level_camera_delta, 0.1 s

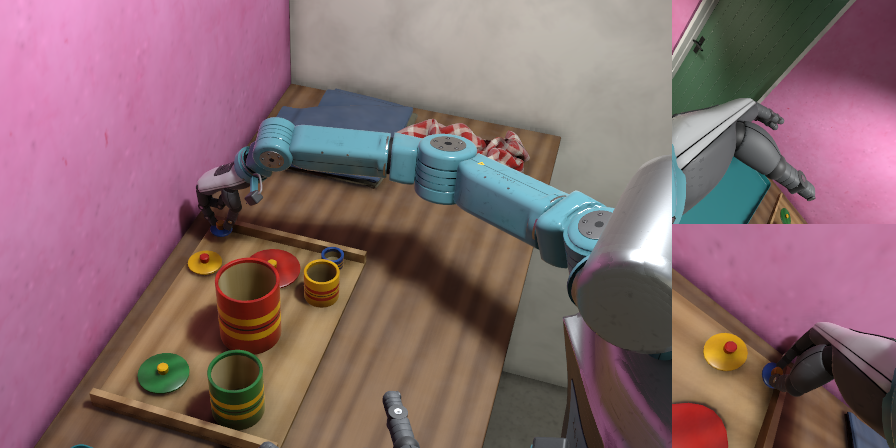R -194 1056 1220, -3 100 1, -92 -3 38, 4, tips 15 32 124, 16 60 125, 6 44 70. L 7 626 454, -47 5 88, 88 -3 47, 96, tips 15 12 123, 21 -106 124, 4 -106 125. Base. Camera 1906, 1 66 75, 100 -1 0

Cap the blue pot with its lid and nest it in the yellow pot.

R531477490499498500496t501507498i501493498m500500497 L501500500 B500500500
